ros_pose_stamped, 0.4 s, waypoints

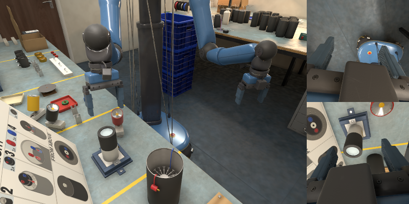R 635 -234 189, 22 -1 -98, -45 88 -11, 94. L 524 365 94, 0 0 -100, 0 -100 0, 94. Base. Camera 1173 -142 560, -82 10 -56, 13 99 -1
right_pose: {position: {x: 0.6354, y: -0.2345, z: 0.1889}, orientation: {x: -0.239, y: 0.965, z: -0.029, w: 0.105}}
right_gripper: {position: 0.0935}
left_pose: {position: {x: 0.5236, y: 0.3645, z: 0.0938}, orientation: {x: 1.000, y: 0.000, z: -0.001, w: 0.000}}
left_gripper: {position: 0.0940}
base: {forward: 0.0000, left: 0.0000, turn_left: 0.000}

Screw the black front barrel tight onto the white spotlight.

right_pose: {position: {x: 0.5919, y: -0.2330, z: 0.1880}, orientation: {x: -0.237, y: 0.959, z: -0.044, w: 0.152}}
base: {forward: -0.0002, left: 0.0000, turn_left: 0.000}
